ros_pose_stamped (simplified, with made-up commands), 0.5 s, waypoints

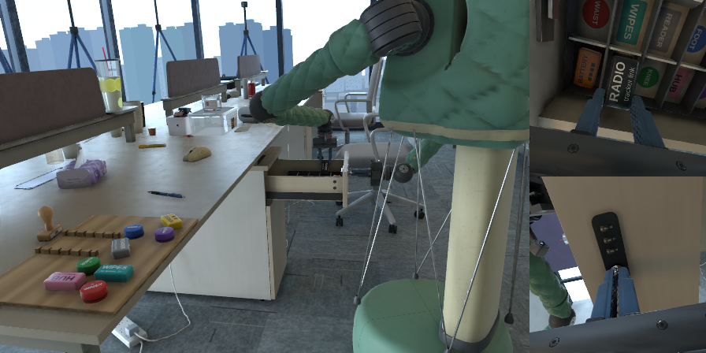R 450 -250 605, 87 49 0, 0 0 -100, 4. L 625 -288 622, 0 0 -100, 88 48 0, 33. Base. Camera -412 1295 1140, 64 -71 -29, -75 -66 -5
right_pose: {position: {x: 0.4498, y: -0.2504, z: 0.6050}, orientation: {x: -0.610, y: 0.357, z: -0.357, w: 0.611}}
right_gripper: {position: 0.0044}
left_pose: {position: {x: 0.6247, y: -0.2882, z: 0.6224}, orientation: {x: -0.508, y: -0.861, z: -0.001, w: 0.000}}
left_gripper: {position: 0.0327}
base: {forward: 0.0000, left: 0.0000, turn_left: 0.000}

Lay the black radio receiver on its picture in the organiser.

right_pose: {position: {x: 0.4496, y: -0.2516, z: 0.6045}, orientation: {x: -0.609, y: 0.358, z: -0.358, w: 0.610}}
right_gripper: {position: 0.0001}
left_pose: {position: {x: 0.6245, y: -0.2868, z: 0.5867}, orientation: {x: -0.508, y: -0.861, z: -0.001, w: 0.001}}
left_gripper: {position: 0.0004}
